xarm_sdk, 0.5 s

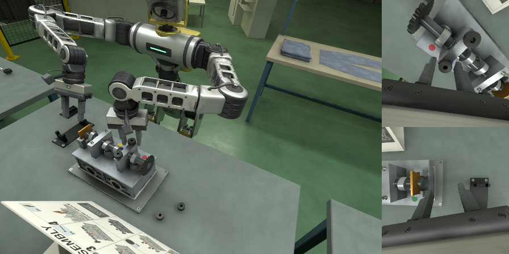R 457 -139 184, 42 8 -91, 20 -98 0, 49. L 447 110 181, 0 -1 -100, 46 -89 1, 36. Base. Camera 788 447 681, -68 -27 -68, -44 89 9
right.set_servo_cartesian([456.7, -138.8, 184.0, 179.9, -25.1, 11.8])
right.set_gripper_position(379)
left.set_servo_cartesian([447.4, 109.9, 181.1, 179.7, 0.4, 27.2])
left.set_gripper_position(281)
base.move(0.0, 0.0, 0.0)

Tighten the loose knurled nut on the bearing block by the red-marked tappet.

left.set_servo_cartesian([447.3, 109.8, 181.1, 180.3, 0.2, 85.1])
base.move(0.1, -0.1, 0.0)
